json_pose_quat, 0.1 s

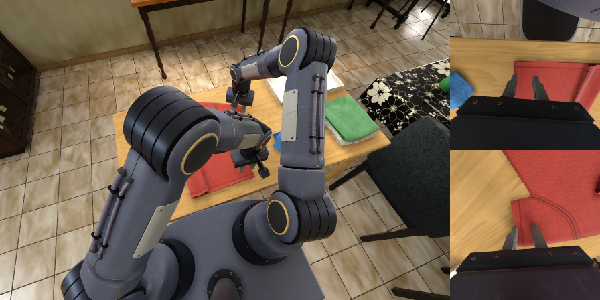R 565 -275 15, 1 0 -100, 53 85 0, 30. L 285 -194 60, 0 0 -100, 5 100 0, 32. Base. Camera 34 -23 726, 45 -16 -88, -33 -94 0
{"right": {"position": [0.565, -0.275, 0.015], "rotation": [0.003, 0.276, 0.961, 0.000], "gripper": 0.030}, "left": {"position": [0.285, -0.194, 0.060], "rotation": [0.001, 0.027, 1.000, -0.001], "gripper": 0.032}, "base": [0.000, 0.000, 0.000]}

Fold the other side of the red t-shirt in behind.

{"right": {"position": [0.565, -0.275, 0.014]}, "left": {"position": [0.276, -0.200, 0.047], "rotation": [0.001, 0.014, 1.000, 0.000]}}
